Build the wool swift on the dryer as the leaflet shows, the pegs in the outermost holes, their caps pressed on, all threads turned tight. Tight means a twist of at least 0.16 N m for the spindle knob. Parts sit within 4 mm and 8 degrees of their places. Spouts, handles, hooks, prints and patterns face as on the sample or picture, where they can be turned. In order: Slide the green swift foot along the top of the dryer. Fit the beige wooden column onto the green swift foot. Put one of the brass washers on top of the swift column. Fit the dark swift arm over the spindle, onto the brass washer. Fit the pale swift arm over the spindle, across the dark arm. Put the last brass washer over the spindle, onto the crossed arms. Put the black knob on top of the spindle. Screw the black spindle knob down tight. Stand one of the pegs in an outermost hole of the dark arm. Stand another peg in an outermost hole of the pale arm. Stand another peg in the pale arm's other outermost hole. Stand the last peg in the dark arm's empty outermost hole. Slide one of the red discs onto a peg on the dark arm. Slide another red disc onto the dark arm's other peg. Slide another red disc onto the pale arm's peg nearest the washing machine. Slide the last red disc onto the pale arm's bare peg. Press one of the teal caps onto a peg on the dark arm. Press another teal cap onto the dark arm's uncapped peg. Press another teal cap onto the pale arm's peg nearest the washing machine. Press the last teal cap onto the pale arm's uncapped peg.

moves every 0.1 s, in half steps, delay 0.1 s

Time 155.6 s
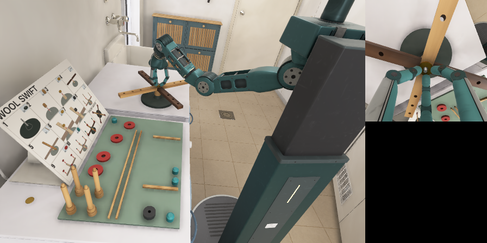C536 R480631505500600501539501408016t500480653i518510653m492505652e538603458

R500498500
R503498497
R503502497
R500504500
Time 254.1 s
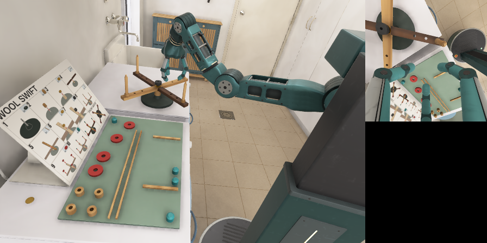C536 R496601465500600501547501412055t500464652i532518652m469518652e551583423

R499502501 B568505578
B571505583
B572506585
B573506584
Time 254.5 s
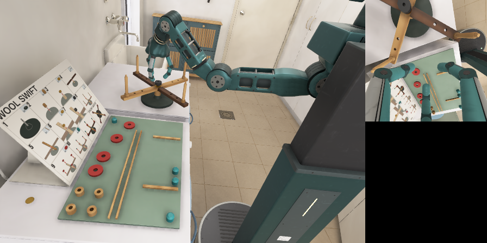C536 R480601462500600500566501424055t500464652i532518652m469518652e543583433

R499500499499498499500 B572506583
R500500500 B570506580
B566505576
B562505570
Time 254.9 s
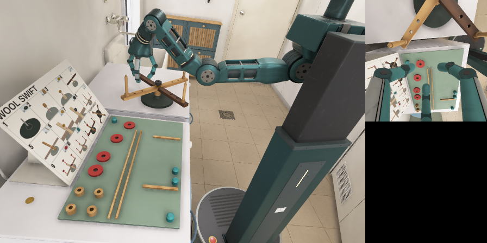C536 R464601455500600500582500443055t500464652i532518652m469518652e532583442

B556504564
B550504557
R500500500 B542503547
B534502538
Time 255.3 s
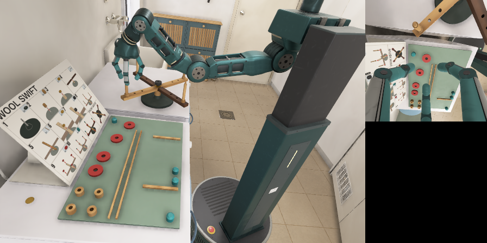C536 R453601448500600500591500459055t500464652i532518652m469518652e522583448

B525502527
R501498499 B516501518
R503498500500502500500 B508501508
hold
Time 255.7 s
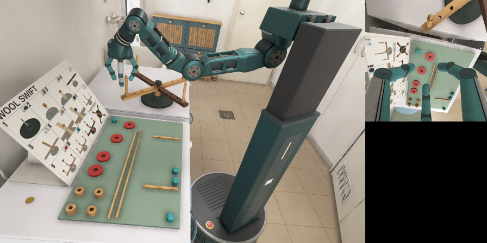C536 R448601445500600500594500466055t500464652i532518652m469518652e517583450

hold
hold
hold
hold
